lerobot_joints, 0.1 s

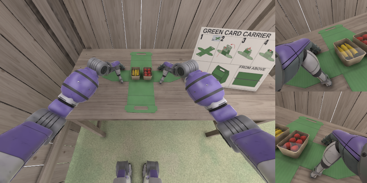R joints 53 28 -30 87 33 -54 35, 605 -149 815, 8 34 -94, 100 -5 7, 96, tips 15 -13 123, 21 106 124, 4 106 125, -13 107 122. L joints 57 25 -36 85 32 -54 37, 611 101 815, 6 -34 -94, -100 0 -6, 96, tips 15 12 123, 21 -106 124, 4 -106 126, -12 -107 121. Torso joints 437. Base. Head 0 57. Camera 154 0 1306, 55 0 -84, 0 -100 0
{"right_j1.pos": 53.0, "right_j2.pos": 28.4, "right_j3.pos": -29.7, "right_j4.pos": 87.3, "right_j5.pos": 32.9, "right_j6.pos": -54.4, "right_j7.pos": 34.9, "right_grip.pos": 100, "right_thumb_x.pos": 14.7, "right_thumb_y.pos": -12.6, "right_thumb_z.pos": 122.8, "right_index_x.pos": 21.1, "right_index_y.pos": 106.1, "right_index_z.pos": 124.1, "right_middle_x.pos": 3.7, "right_middle_y.pos": 106.1, "right_middle_z.pos": 125.4, "right_ring_x.pos": -12.7, "right_ring_y.pos": 106.9, "right_ring_z.pos": 121.9, "left_j1.pos": 57.3, "left_j2.pos": 24.9, "left_j3.pos": -35.7, "left_j4.pos": 84.6, "left_j5.pos": 31.6, "left_j6.pos": -54.4, "left_j7.pos": 36.9, "left_grip.pos": 100, "left_thumb_x.pos": 14.9, "left_thumb_y.pos": 12.2, "left_thumb_z.pos": 122.9, "left_index_x.pos": 21.3, "left_index_y.pos": -105.6, "left_index_z.pos": 124.3, "left_middle_x.pos": 3.8, "left_middle_y.pos": -106.5, "left_middle_z.pos": 125.6, "left_ring_x.pos": -12.4, "left_ring_y.pos": -107.2, "left_ring_z.pos": 121.4, "t1.pos": 436.6, "forward.pos": 0.0, "left.pos": 0.0, "turn_left.pos": 0.0, "pan.pos": 0.0, "tilt.pos": 57.0}

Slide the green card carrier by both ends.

{"right_j1.pos": 53.1, "right_j2.pos": 28.2, "right_j3.pos": -29.8, "right_j4.pos": 86.7, "right_j5.pos": 32.9, "right_j6.pos": -54.1, "right_j7.pos": 34.7, "right_grip.pos": 100, "right_thumb_x.pos": 14.7, "right_thumb_y.pos": -12.8, "right_thumb_z.pos": 123.2, "right_index_x.pos": 21.0, "right_index_y.pos": 106.1, "right_index_z.pos": 124.2, "right_middle_x.pos": 3.7, "right_middle_y.pos": 106.3, "right_middle_z.pos": 125.4, "right_ring_x.pos": -12.9, "right_ring_y.pos": 106.7, "right_ring_z.pos": 122.0, "left_j1.pos": 57.4, "left_j2.pos": 24.6, "left_j3.pos": -35.9, "left_j4.pos": 84.0, "left_j5.pos": 31.6, "left_j6.pos": -54.2, "left_j7.pos": 36.7, "left_grip.pos": 100, "left_thumb_x.pos": 14.9, "left_thumb_y.pos": 12.4, "left_thumb_z.pos": 123.4, "left_index_x.pos": 21.2, "left_index_y.pos": -105.6, "left_index_z.pos": 124.4, "left_middle_x.pos": 3.8, "left_middle_y.pos": -105.9, "left_middle_z.pos": 125.6, "left_ring_x.pos": -12.7, "left_ring_y.pos": -106.4, "left_ring_z.pos": 121.5, "t1.pos": 436.4, "forward.pos": 0.0, "left.pos": 0.1, "turn_left.pos": 0.0, "pan.pos": 0.0, "tilt.pos": 57.0}
